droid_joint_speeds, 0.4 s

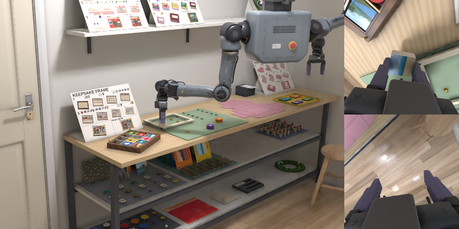R joints -36 106 15 102 -66 9 111, 389 -533 304, 0 0 -100, 0 -100 0, 94. L joints 3 -1 61 95 -20 -96 41, 268 569 92, 0 0 -100, 99 -14 0, 49. Torso joints 668. Base. Camera -2295 1259 908, 92 -27 -28, -28 -96 1

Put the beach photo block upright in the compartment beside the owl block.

[0.00, 0.00, 0.00, 0.00, 0.00, 0.00, 0.00, 0.00, 0.06, 0.26, 0.11, -0.29, 0.55, 0.06, 0.61, 0.58, 0.000, 0.000, 0.000, 0.000]
